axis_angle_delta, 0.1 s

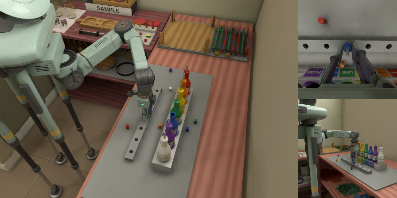R 580 -159 69, 0 0 -100, 40 92 0, 27. Base. Camera 554 -883 981, 4 67 -74, 99 -10 -4

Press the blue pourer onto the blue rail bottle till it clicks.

position: 0.0 0.0 0.0; gripper: 0.0
base: 0.0 0.0 0.0
